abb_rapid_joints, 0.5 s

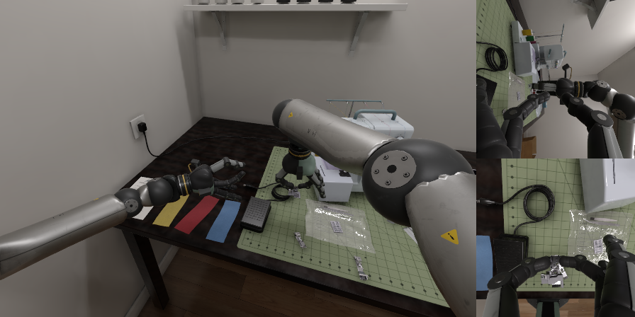R joints 107 -20 -140 33 -65 44 -130, 715 21 125, 18 -6 -98, 15 -99 9, 11, tips 0 -17 130, 23 81 144, 0 13 131, -23 79 145. L joints 34 63 -47 103 -2 22 -124, 651 189 200, 61 -79 6, -17 -5 98, 18, tips 0 19 145, 23 -102 129, 0 -17 147, -23 -103 129. Torso joints 599. Camera 140 30 594, 80 26 -55, 31 -95 0
T_ROB_R: MoveAbsJ [107.0,-19.6,-139.6,33.1,-64.9,43.7,-129.6], vmax, fine, tool0;
T_ROB_R: g_MoveTo 11.4;
T_ROB_R: Set_thumb [0.0,-16.5,129.5];
T_ROB_R: Set_index [23.0,81.0,143.9];
T_ROB_R: Set_middle [0.0,12.6,130.8];
T_ROB_R: Set_ring [-23.0,78.6,145.0];
T_ROB_L: MoveAbsJ [33.8,63.0,-46.5,103.0,-1.9,22.4,-123.6], vmax, fine, tool0;
T_ROB_L: g_MoveTo 17.6;
T_ROB_L: Set_thumb [0.0,18.6,144.8];
T_ROB_L: Set_index [23.0,-102.1,129.1];
T_ROB_L: Set_middle [0.0,-16.7,146.7];
T_ROB_L: Set_ring [-23.0,-102.5,129.2];
Set_torso [598.9];

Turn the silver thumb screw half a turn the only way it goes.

T_ROB_R: MoveAbsJ [112.8,-19.2,-140.9,36.5,-64.3,49.9,-135.6], vmax, fine, tool0;
T_ROB_R: g_MoveTo 0.0;
T_ROB_R: Set_thumb [0.0,-4.4,122.2];
T_ROB_R: Set_index [23.0,78.4,145.2];
T_ROB_R: Set_middle [0.0,-6.1,118.8];
T_ROB_R: Set_ring [-23.0,78.2,145.2];
T_ROB_L: MoveAbsJ [36.7,53.5,-50.1,104.6,-3.5,12.4,-128.8], vmax, fine, tool0;
T_ROB_L: g_MoveTo 17.9;
T_ROB_L: Set_thumb [0.0,18.5,144.9];
T_ROB_L: Set_index [23.0,-102.2,129.1];
T_ROB_L: Set_middle [0.0,-17.5,147.0];
T_ROB_L: Set_ring [-23.0,-102.8,129.6];
